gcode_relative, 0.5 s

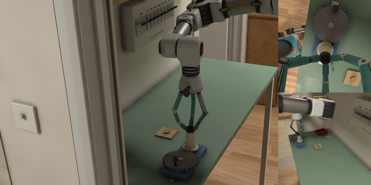R 446 -5 122, 0 -1 -100, 70 -72 1, 17, tips 0 -16 198, 15 11 198, -7 7 197. Base. Camera 561 1262 844, 4 -91 -42, -100 -2 -6

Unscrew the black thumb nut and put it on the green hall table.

G91 G1 X0.0 Y0.8 Z0.1 A-0.3 B0.2 C58.2 S1.9
M100 (middle) -1.5 0.6 1.2
M100 (base) 0.3 0.0 0.0
